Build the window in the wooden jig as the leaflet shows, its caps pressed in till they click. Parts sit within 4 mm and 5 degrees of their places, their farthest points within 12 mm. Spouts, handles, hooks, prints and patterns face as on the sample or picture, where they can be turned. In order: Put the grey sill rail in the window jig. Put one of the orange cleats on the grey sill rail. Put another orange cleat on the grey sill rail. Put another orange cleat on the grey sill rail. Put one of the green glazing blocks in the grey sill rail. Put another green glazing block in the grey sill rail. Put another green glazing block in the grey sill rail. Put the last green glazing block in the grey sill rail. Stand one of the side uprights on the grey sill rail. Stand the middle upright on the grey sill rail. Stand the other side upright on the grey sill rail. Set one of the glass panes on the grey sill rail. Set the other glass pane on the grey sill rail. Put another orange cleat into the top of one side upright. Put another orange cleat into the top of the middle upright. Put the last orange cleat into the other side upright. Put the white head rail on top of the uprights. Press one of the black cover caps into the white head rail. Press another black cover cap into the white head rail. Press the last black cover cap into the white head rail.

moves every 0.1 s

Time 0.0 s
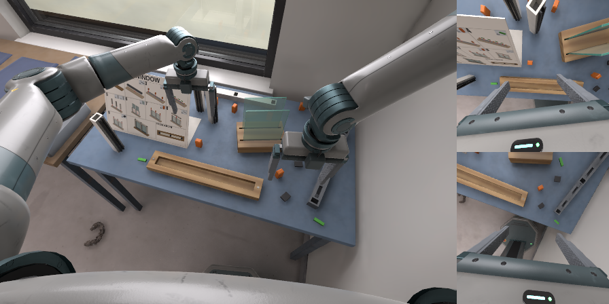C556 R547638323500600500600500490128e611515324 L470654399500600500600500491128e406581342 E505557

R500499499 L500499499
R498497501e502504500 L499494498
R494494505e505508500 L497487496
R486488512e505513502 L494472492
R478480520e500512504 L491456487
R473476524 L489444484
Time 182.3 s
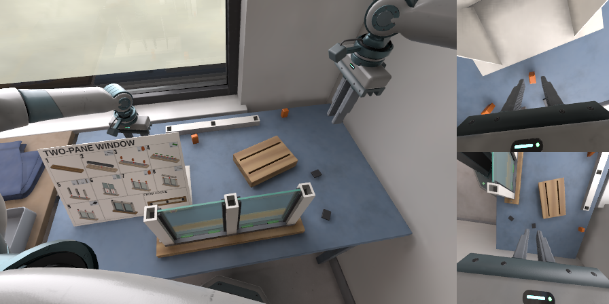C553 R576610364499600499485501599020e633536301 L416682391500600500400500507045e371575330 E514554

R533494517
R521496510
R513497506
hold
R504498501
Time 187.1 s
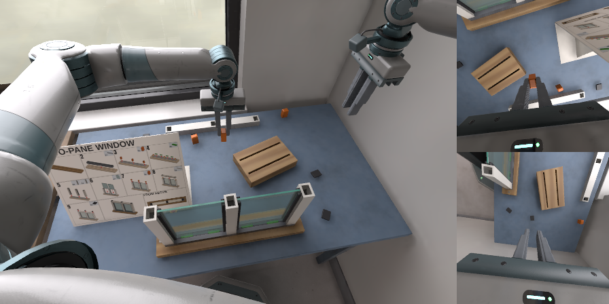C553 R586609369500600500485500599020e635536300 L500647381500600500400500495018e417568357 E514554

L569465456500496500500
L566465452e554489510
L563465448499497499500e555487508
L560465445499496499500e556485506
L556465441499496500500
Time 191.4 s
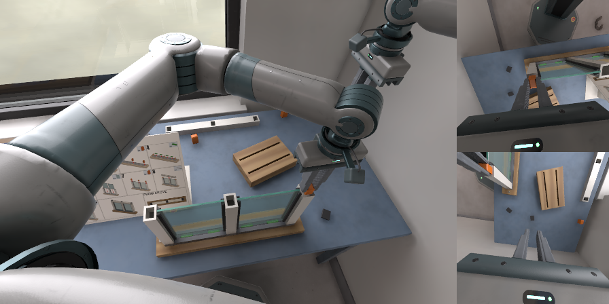C553 R585609370500600500485500599020e634536300 L553632321500600500401500485018e475564356 E514554

hold
L498506499
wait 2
L498502499
L498500499
L498499499
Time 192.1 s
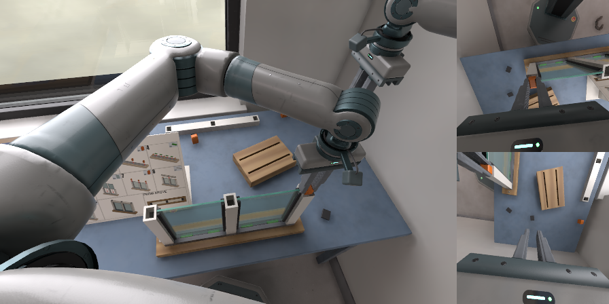C553 R586609370500600500485500599020e634536300 L553633321500600500401500485018e475565356 E514554

L498499499500500500513
hold
hold
L499499499
hold
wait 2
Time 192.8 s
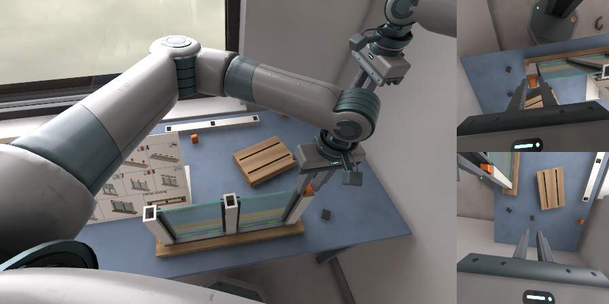C553 R585609370500600500485500599020e634536300 L552633321500600500401500485031e475565356 E514554

L499492499
L498485500
L496475502
L492471506
L482475516
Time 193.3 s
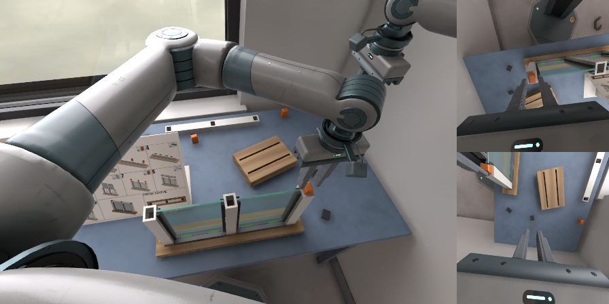C553 R585609370500600500485500599020e634536300 L551626322500600500401500485031e474562356 E514554

L472484526500499500500e467486510
L460497538
L452508547500498500522
L446519553500497500500
L444526555500496500500
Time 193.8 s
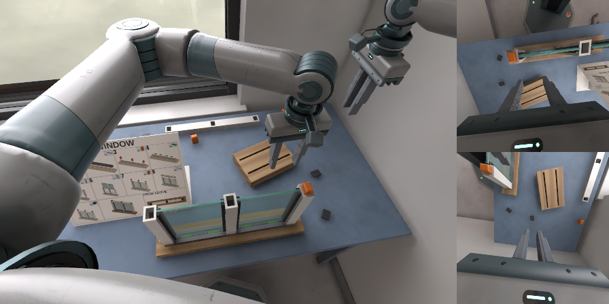C553 R585609370500600500485500599020e634536300 L536627339500600500401500483053e456560361 E514554

L444530556500496500500
L443532556500496501500
L444534555500496501500
L443534556501496500500
L444534555501496500500
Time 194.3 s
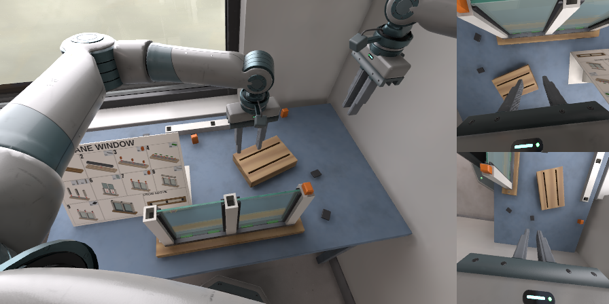C553 R586609369500600500485500599020e634536300 L514640361500600499403500477053e432566360 E514554

L443534556501496500500
L444534556501496500500e460510490
L444534556501496500500e465509490
L444534556501496500500
L444534555501496500500
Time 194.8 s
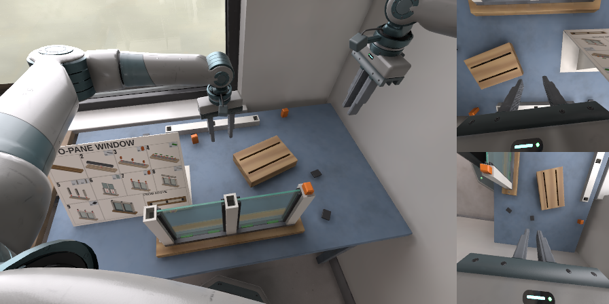C553 R586609369500600500485500599020e635536300 L493654384500600499404500472053e415570356 E514554

L444535555501496500500
L445536555501496500500
L446538555
L448539553501497500500
L454539546
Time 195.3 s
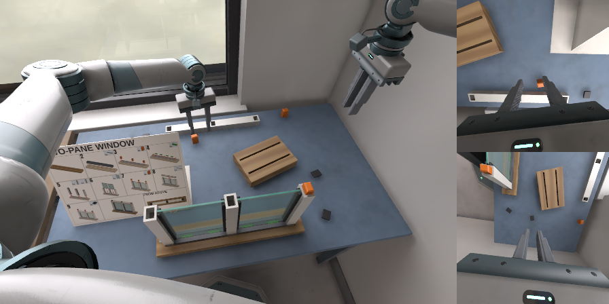C553 R586609369500600500485500599020e635536299 L472669406500600499405500468053e410576353 E514554

L463538537e514517499
L476533524
L487526513
L495519504
L499512501
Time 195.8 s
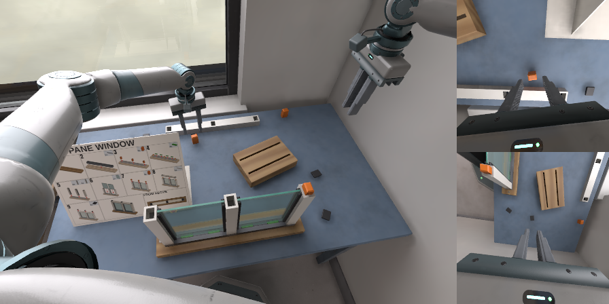C553 R586609369500600500485500599020e635536299 L464681414500600499406500467053e413582352 E514554

hold
L501503499
hold
hold
hold
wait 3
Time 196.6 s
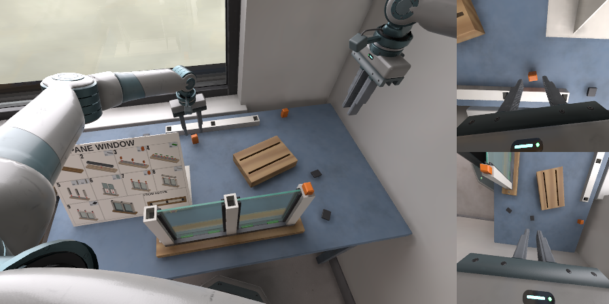C553 R586609369500600500485500599020e635536299 L464682414500600500406500467053e414583352 E514554

L501498498
hold
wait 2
L500504498
L500509497
L500517497
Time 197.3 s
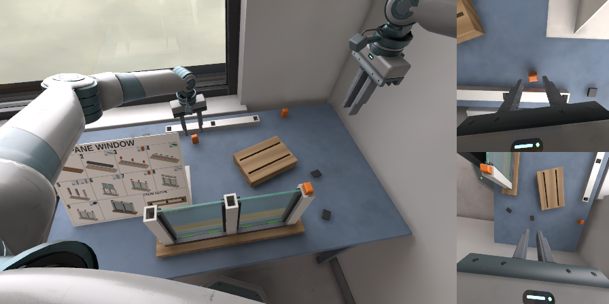C553 R586609369500600500485500599020e635536300 L464683414500600500406500467053e414584352 E514554

L500522497
L501521498
L500518498
hold
hold
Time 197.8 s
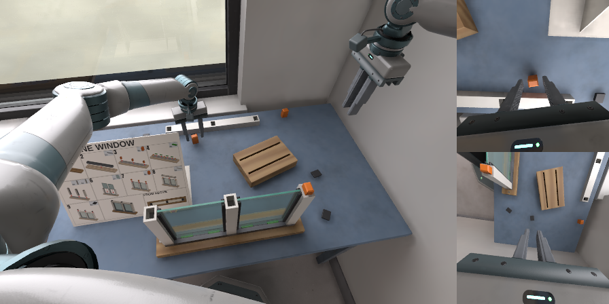C553 R586609369500600500485500599020e635536299 L464691413500600500406500467053e417588351 E514554

L500501498
L500500498500500500460
L500499498500500500460
L500499499500500500464
hold
hold
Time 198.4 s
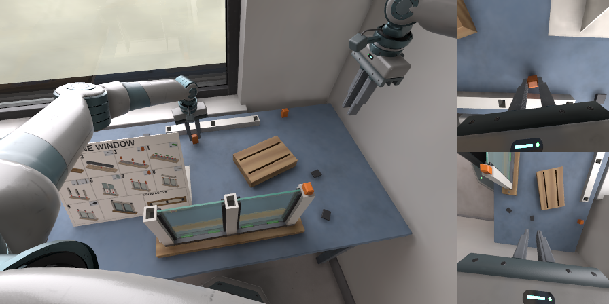C553 R586609369500600500485500599020e635536299 L464692414500600500406500467026e417588351 E514554

hold
L500491498
L500482497
L502466494500498500500
L505453488500496500500e482475504
L509444477500492500500e476469503
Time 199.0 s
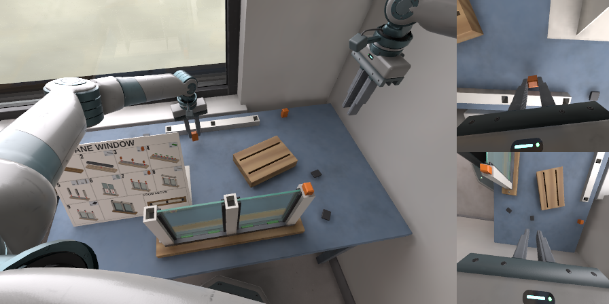C553 R586609369500600500485500599020e635536299 L465684412500600500406500466026e413584351 E514554

L512441467499487500500
L516442455499481500500
L520443447499475500500
L523446440499472500500
L525449435499469500500
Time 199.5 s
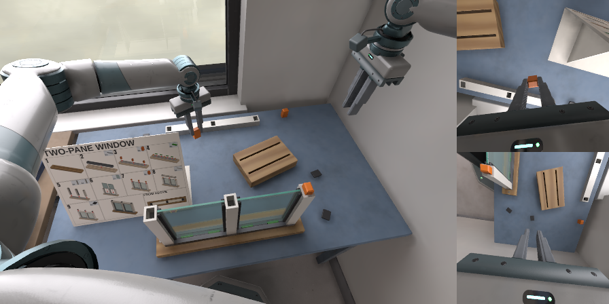C553 R586609369500600500485500599020e635536300 L471662396500600501418501443026e401573351 E514554

L526453431499469500500
L527456429499468500500e496488501
L527458428499468500500e501489503
L527458428499468500500e509490506
L528459427498468500500e514492508
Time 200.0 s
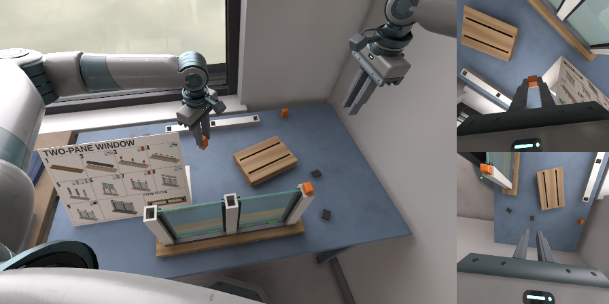C553 R586609370500600500485500599020e635536300 L481644369500600501449501414026e398568350 E514554

L528459428499468500500e519494510
L528459428499468500500e526491513
L528460427499468500500
L528461427499469500500
L528462427499471500500
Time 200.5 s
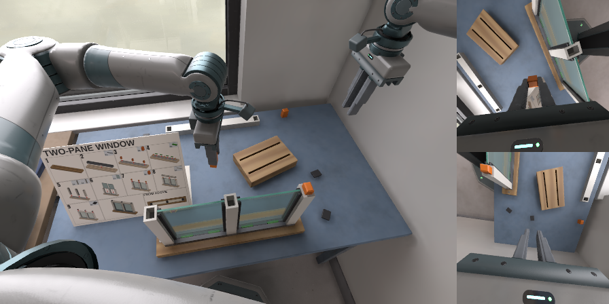C553 R586609370500600500485500599020e635536300 L492629342501600501490501401026e408564355 E514554

L527466428499476500500
L526470433499482500500
L522480443499488500500
L517491455
L511502470
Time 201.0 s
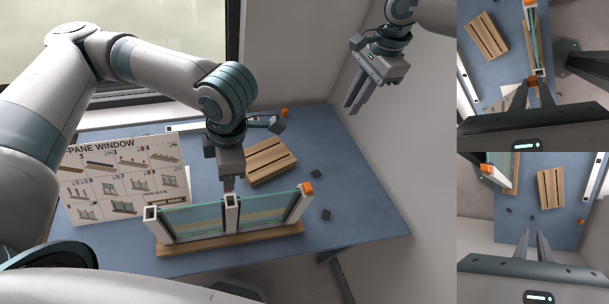C553 R586609370500600500485500599020e634536300 L501619318500600501514501401026e429561361 E514554

L505510483
L502511492499499500500
L500510497
hold
L499503499
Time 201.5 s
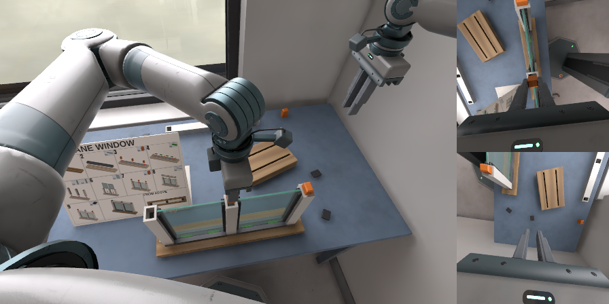C553 R586609370500600500485500599020e634536300 L503622314500600500515500401026e434564361 E514554

hold
hold
hold
hold
hold
L499500499
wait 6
L500501499
